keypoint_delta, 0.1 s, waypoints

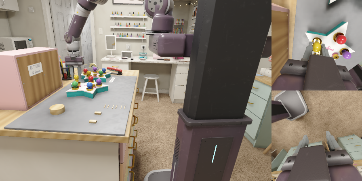R 511 170 1048, 0 100 0, 13 0 99, 63. L -348 257 910, 1 100 0, 100 -1 9, 29. Base. Camera 348, 1 35 94, 100 -2 0

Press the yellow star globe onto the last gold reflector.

R501500500499500501499500501 L501509500485500498513499501 B500500500
